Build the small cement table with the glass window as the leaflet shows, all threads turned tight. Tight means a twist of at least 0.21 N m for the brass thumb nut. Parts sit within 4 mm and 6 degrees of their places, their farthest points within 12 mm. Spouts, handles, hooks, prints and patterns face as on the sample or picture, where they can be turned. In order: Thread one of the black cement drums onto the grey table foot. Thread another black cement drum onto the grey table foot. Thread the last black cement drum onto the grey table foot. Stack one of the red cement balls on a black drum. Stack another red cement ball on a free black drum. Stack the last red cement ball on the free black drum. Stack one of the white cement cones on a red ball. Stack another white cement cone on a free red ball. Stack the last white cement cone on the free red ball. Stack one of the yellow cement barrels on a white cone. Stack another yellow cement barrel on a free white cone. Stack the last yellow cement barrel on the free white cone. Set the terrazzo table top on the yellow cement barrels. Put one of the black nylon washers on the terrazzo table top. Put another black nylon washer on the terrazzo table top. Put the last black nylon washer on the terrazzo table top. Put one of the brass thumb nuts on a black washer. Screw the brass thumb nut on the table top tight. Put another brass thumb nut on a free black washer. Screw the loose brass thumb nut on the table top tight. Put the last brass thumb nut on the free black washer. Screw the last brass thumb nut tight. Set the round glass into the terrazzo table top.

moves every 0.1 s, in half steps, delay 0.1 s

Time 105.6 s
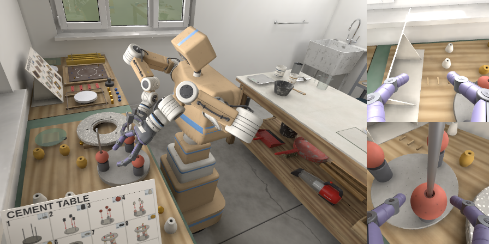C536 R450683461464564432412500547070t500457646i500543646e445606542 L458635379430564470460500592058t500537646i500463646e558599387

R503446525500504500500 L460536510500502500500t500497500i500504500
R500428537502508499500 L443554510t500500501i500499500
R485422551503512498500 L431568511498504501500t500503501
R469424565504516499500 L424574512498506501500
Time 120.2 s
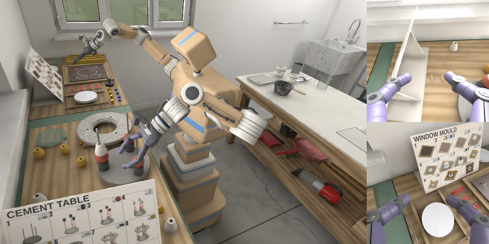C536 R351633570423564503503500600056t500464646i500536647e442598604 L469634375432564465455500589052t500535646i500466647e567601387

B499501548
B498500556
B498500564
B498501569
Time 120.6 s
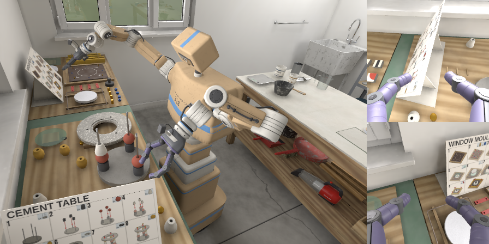C536 R346633541424564491488500599056t500464646i500536647e430598588 L492634366438564455441500581052t500535646i500466647e587601394

B498501576
B498501579
B497501582
B497501583
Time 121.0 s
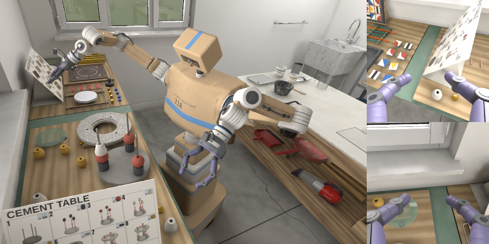C536 R347633490429564471463500593056t500464646i500536647e418598562 L534634359451564441423500563052t500535646i500466647e615601408

B497500586
L501496502 B498500584
B498501582
B498501580
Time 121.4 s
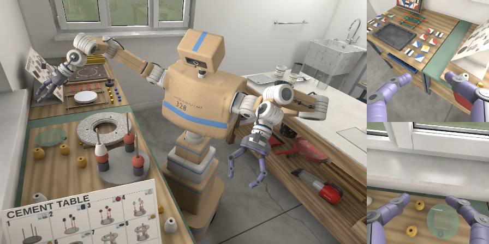C536 R359633450437564457444500583056t500464646i500536647e412598532 L569633363465564431411500545052t500535646i500466647e641601431

B497501576
B498501571
B498500567
B498500561
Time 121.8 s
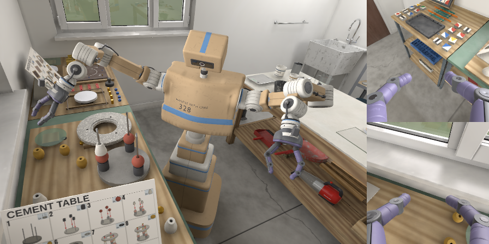C536 R378633414447564444427500569056t500464646i500536647e413598505 L603633373481564426403500525052t500535646i500466647e658601455

B498501551
B499501545
B499500536
B499500528
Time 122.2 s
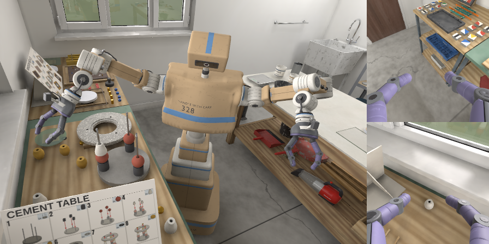C536 R394633393455564438419500558056t500464646i500536647e416598488 L622634383491564424401500512052t500535646i500466647e666601472

B499500518
hold
R500498503
hold
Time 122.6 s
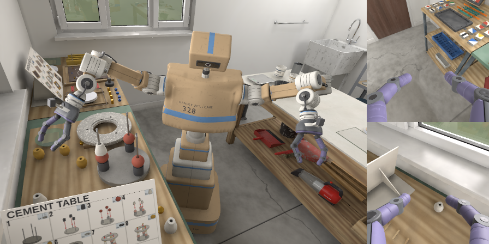C536 R398633389457564436417500555056t500464646i500536647e417598484 L626633386494564424400500508052t500535646i500466647e667601476

hold
hold
R497508502
R491522502
R480546500
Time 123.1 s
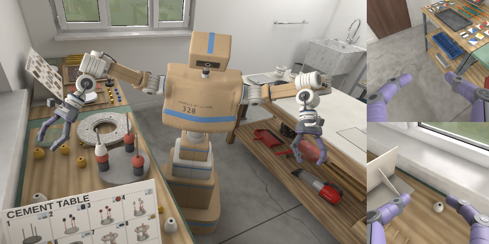C536 R398635389457564436417500556056t500464646i500536647e416600485 L626634386494564424400500508052t500535646i500466647e667601476

R470566497500502500500
R463584497
R460592497
R459596498
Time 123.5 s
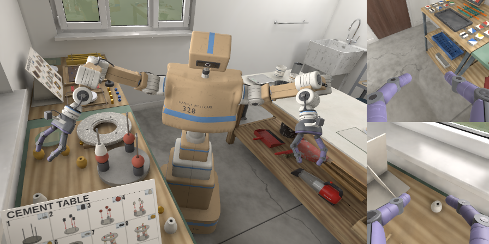C536 R391650388457564437417500556056t500464646i500536647e411609485 L626634386493564424400500509052t500535646i500466647e667601476

R459596498
R462596499500502500500
R463594497
R468588497
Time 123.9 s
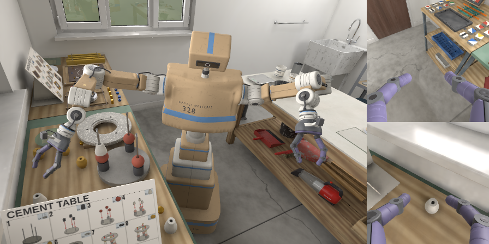C536 R382671387456565438418500557056t500464646i500536647e407619485 L626633386494564424400500508052t500535646i500466647e667601476

R472578496497500500500
R482554496
R490534497
R499514498
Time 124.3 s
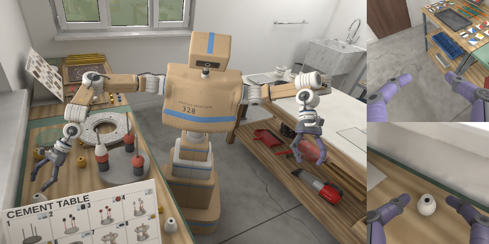C536 R377686385456564437418500558056t500464646i500536647e407625483 L626633386494564424400500508052t500535646i500466647e667601476

hold
R501496502
hold
R501498502
R500506500500502500500
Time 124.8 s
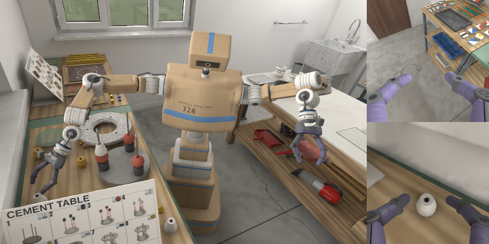C536 R377688385456564437418500557056t500464646i500536647e407625483 L626633386494564424400500508052t500535646i500466647e667601476

R500516497
R498528494
R497538492
R494542492e506534481
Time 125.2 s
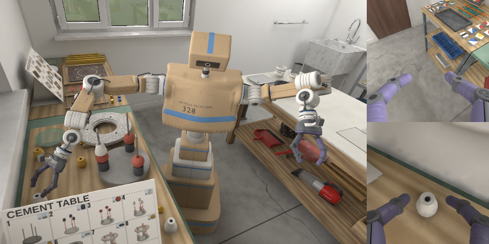C536 R376694384456564438419500558056t500464646i500536647e408628480 L626634386494564424400500508052t500535646i500466647e667601476

R494536492
R494528495
R499520496
R500510500
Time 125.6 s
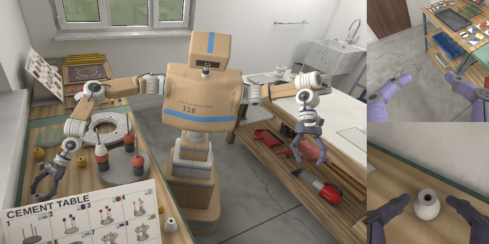C536 R375702382456565438419500558056t500464646i500536647e409633477 L626634386494564424400500508052t500535646i500466647e667601476

hold
hold
Rt500506500i500495500
hold
Rt500506500i500495500
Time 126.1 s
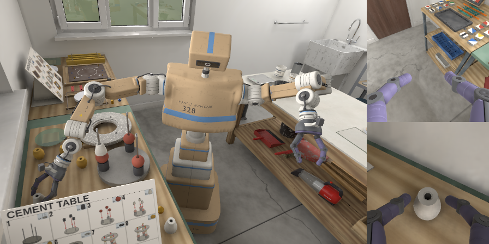C536 R375702382456564438419500558049t500468647i500533647e409633477 L626633386494564424400500508052t500535646i500466647e667601476

Rt500506500i500495500
Rt500506500i500495500
Rt500506500i500495500
Rt500501500i500495500
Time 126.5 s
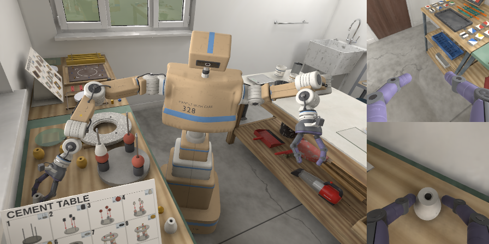C536 R375702382456564438419500558037t500474647i500528647e409633477 L626634386494564424400500508052t500535646i500466647e667601476

Rt500500499i500495500
Rt500506498i500494498
Rt500513496i500486496
Rt500513496
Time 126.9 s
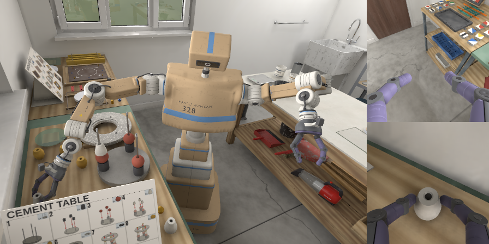C536 R375702382456564438419500558034t500476646i500526647e409633477 L626633386494564424400500508052t500535646i500466647e667601476

Rt500512497i500485496
Rt500512497i500484495
Ri500483495
Rt500512496
R501494502t500513496i500481494
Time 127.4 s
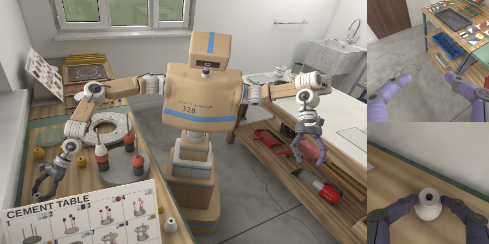C536 R375702382456564438419500558033t500477646i500526647e409633477 L626633386494564424400500508052t500535646i500466647e667601476

R502484503500496500500
R508468504500492500500t500514495i500480493
R520442510498488501500
R532422513498482501500i500479493
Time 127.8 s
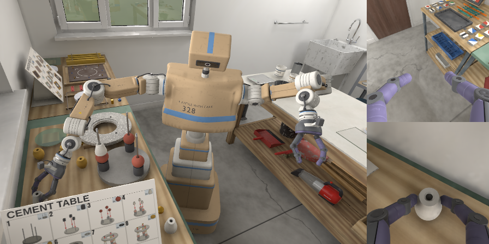C536 R376696382459564435416500554032t500477646i500526647e407631481 L626633386494564424400500508052t500535646i500466647e667601476

R546410515500476500500t500516494i500476491
R558404514500474500500t500519493i500473489
R569406516500474500500t500521492i500470488
R576412516502476499500t500522491i500468486
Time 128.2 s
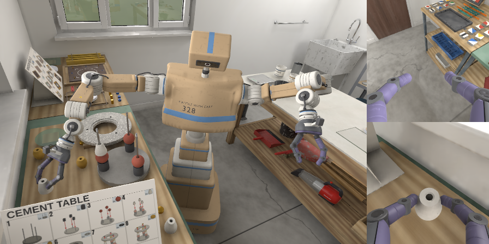C536 R390676385472564428407500536032t500478646i500526646e404624490 L626633386494564424400500508052t500535646i500466647e667601476

R581420515502478499500
R588424514500478500500
R594430515500480500500
R598436514500480500500
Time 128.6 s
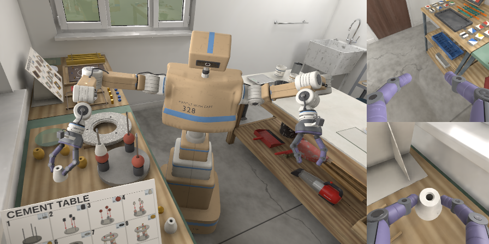C536 R406663388482564425403500523031t500478646i500526646e404619493 L626633386494564424400500508052t500535646i500466647e667601476

R601444515502482499500e516462488
R605448514502482499500
R605452514501484502500
R607456513500484500500
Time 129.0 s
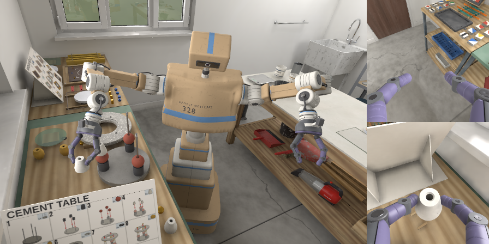C536 R430651391492564424400499510031t500478646i500526646e407612490 L626633386494564424400500508052t500535646i500466647e667601476

R607462513502484499500
R608464514502484499500
R607466513500486500500e539456471
R607468513500486500500e543454471
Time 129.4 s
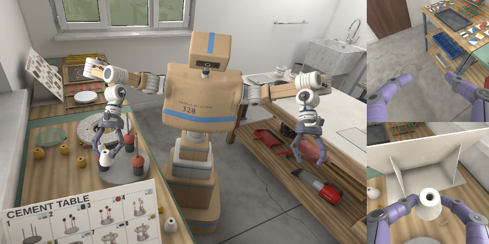C536 R450645393500564423400500500031t500478646i500526646e414604484 L626634386494564424400500508052t500535646i500466647e667601476

R607470513500484500500e545460469
R607472513500484500500e547462470
R605476514500484500500
R608474514499484498500
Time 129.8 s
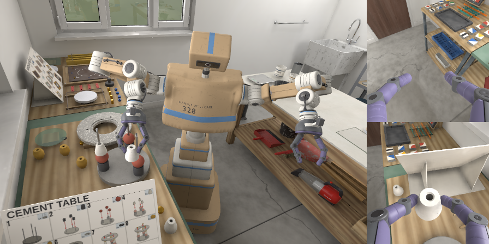C536 R476639395509564424401499488031t500478646i500526646e424595478 L626634386494564424400500508052t500535646i500466647e667601476

R608474514500484497500
R607472513502482499500
R605472514500482500500
R605470514500484500500e566470481
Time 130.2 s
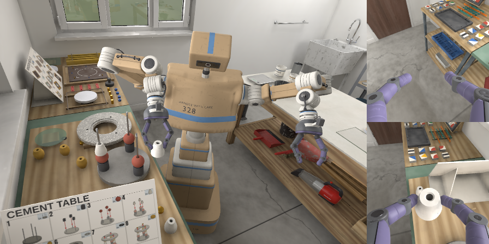C536 R497635398517565426403499477031t500478646i500526646e437589473 L626634386494564424400500508052t500535646i500466647e667601476

R598472514499486498500e566472485
R587474513499488498500
R563480511
R536486508500496500500
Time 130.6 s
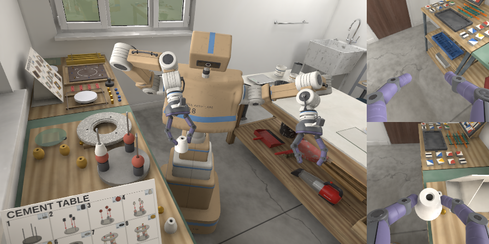C536 R515630400523565427405500470031t500478646i500526646e449583470 L627634386493564424400500508052t500535646i500466647e667601476

R516492505
hold
R497496502499500498500
hold
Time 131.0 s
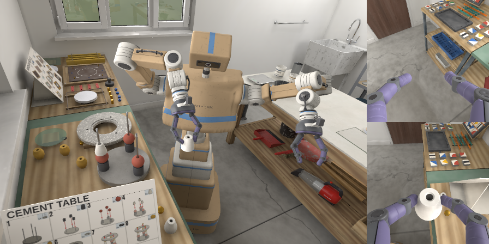C536 R518629400524565427405500469031t500478646i500526646e451583470 L626634386493564424400500508052t500535646i500466647e667601476

hold
B497498493
B493494480
B487489465
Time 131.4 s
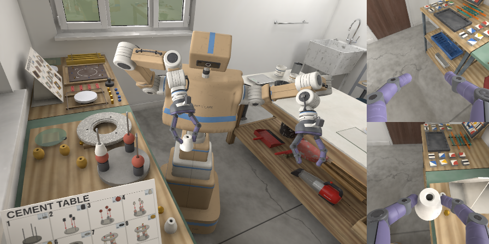C536 R514630402522565427404500471031t500478646i500526646e449583474 L623634385491564424401500511052t500535646i500466647e665601475

B482486452
B478483441
B475481433
B472479427
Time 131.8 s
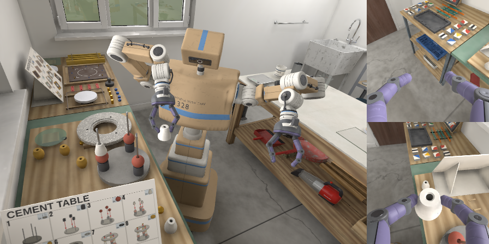C536 R485629421508564424400500490031t500478646i500526646e436583500 L588634384477564427405500530052t500535646i500466647e650601464

Rt500521492 B471479425
B471479425
B473480429
B476482436
